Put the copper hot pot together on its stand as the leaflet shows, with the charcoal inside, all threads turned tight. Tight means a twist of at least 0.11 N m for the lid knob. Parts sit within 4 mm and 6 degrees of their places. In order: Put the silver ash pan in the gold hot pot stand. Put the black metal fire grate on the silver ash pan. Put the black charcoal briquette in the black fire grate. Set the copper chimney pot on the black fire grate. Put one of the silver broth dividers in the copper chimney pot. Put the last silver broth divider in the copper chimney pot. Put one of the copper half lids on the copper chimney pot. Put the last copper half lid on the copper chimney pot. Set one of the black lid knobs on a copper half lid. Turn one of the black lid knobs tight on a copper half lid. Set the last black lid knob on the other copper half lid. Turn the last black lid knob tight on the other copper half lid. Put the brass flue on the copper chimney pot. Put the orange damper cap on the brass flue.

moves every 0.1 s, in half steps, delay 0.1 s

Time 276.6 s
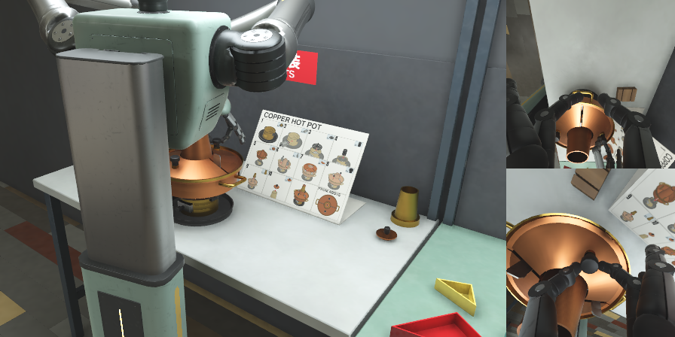C524 R468629606500600500600500495023t500477645i523585642m500518646r477582643e525523572 L404605634500600500563500578021t500520645i523398629m500481646r477397629e342510600

R500498496500610500500t500506498m500493498
R500498496500608500500r500498500e504514502
R502498496500606500500i500497501e498498500
R500498496500586500500t500503499i500498501m500496499r500499500
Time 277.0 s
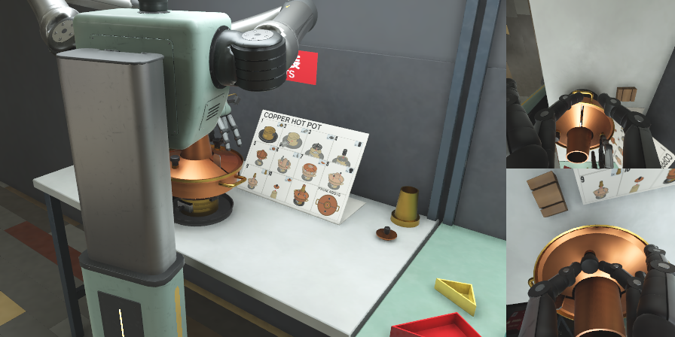C524 R467630606500600500563500423023t500477645i523584642m500518646r477578645e527529573 L404605634500600500562500578021t500520645i523398629m500481646r477397629e342510600

R500498496500552500500t500501500i500501500m500499500r500502500
R502500496500510502500t500499500i500502500m500501500
R502500498500470500500t500499500
R502498498500434500500t500499500i500499500m500501500
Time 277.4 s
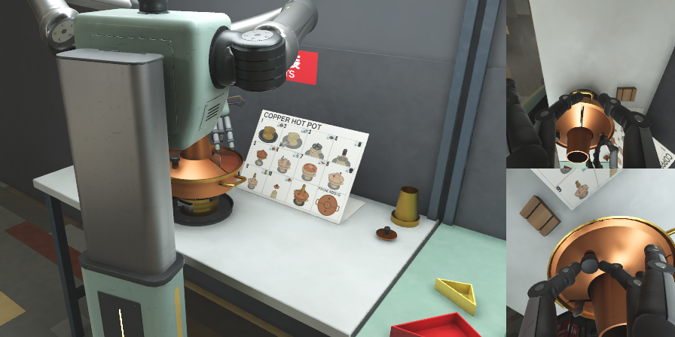C524 R467630606500600500541500409026t500476645i523585642m500520646r477580645e527530573 L404605634500600500562500578021t500520645i523398629m500481646r477397629e342510600

R502498498500408500500t500499500i500502499m500501500
R502498498502394500500t500497500i500501499m500502500e482470499
R502498498502390500500t500498500i500499500
R502498498500390500500i500497501m500502499
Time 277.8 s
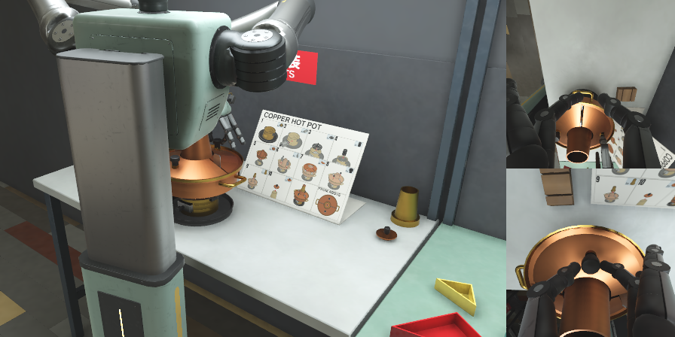C524 R468630606500600500591500458030t500475645i523585642m500522646r477580645e525524573 L404605634500600500563500578021t500520645i523398629m500481646r477397629e342510600

R502500498500394500500i500497501m500500499
R502498498500414500500t500504500i500522484m500497501r500523484
R502498496500448500500t500502499m500498500r500522485
R502498496500490500500t500507498i500520486m500491498r500515490
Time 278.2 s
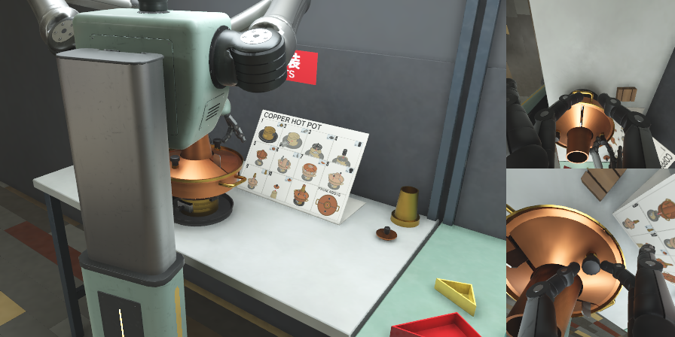C524 R468630607500600500596500527029t500475645i523587642m500522646r477591638e522519572 L404605634500600500562500578021t500520645i523398629m500481646r477397629e342510600

R500498496500532500500t500511496i500506495m500484494r500498501
R500498498500566502500t500513495i500498501m500480492r500494505
R502498498500594502500t500512496i500494505m500482493r500494505e512522503
R502498496500606500500t500513496i500493505m500481493r500493505
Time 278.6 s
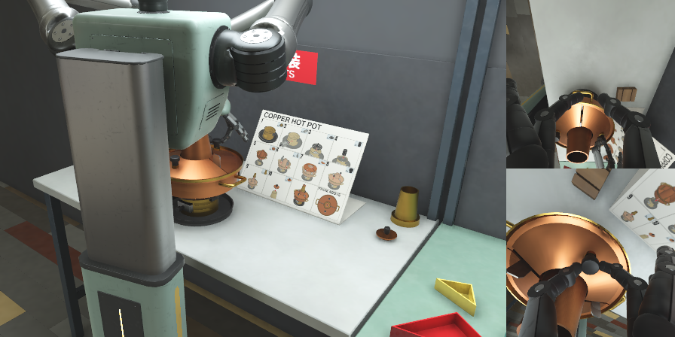C524 R468630606499600500600500495023t500478644i523596635m500519645r477595636e523520572 L404605634500600500563500578021t500520645i523398629m500481646r477397629e342510600

R500498496500610500500i500493504m500482493
R500498496500610500500t500512496i500494504
R502498496500608500500t500511497i500493504m500483494r500496503
R502498496500586500500t500506498i500498501m500491497r500499501
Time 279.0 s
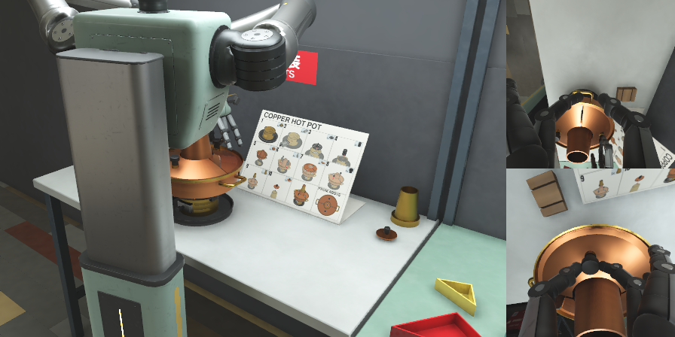C524 R467630606500600500563500422023t500479644i523588640m500519645r477589640e526526573 L403605634500600500562500578021t500520645i523398629m500481646r477397629e342510600

R502498496500552500500t500500499i500503498m500499500r500501499
R502498498500510500500t500499500m500501500
R502498498500468500500r500503498
R502498498500434500500t500499500
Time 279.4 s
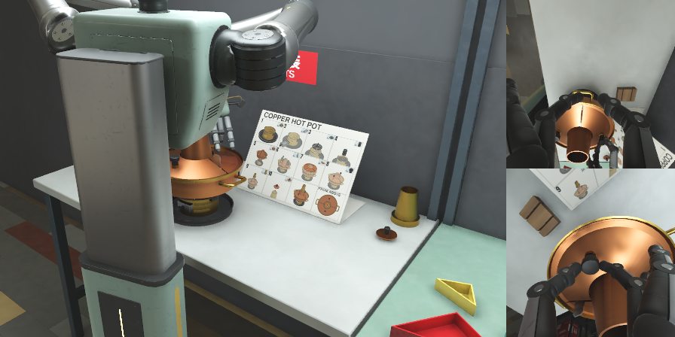C524 R467630606500600500540500409026t500477644i523589639m500521646r477586642e527530573 L404605634500600500562500578021t500520645i523398629m500481646r477397629e342510600

R502500498500408500500t500499500m500500499e486472499
R502498498502392500500t500498500m500501500
R500498498502390500500m500501500
R500498498500388500500t500499500
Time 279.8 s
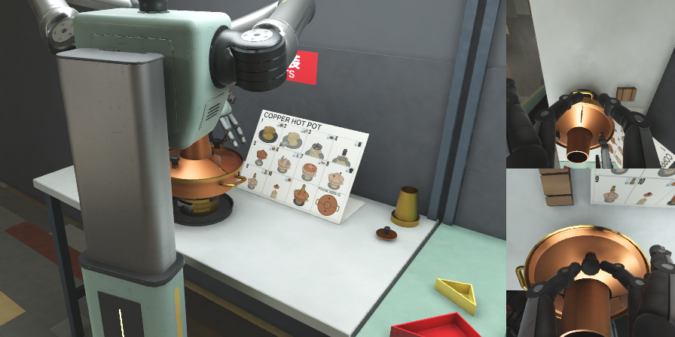C524 R468630606500600500590500457028t500476644i523590639m500522646r477591639e525524573 L404605634500600500563500578021t500520645i523398629m500481646r477397629e342510600

R502498498500392500500
R502498498502412500500t500502501i500513490m500498501r500512490
R502500496500450500500t500501500m500499500
R502498496500476500500t500505499i500507495m500491498r500508493
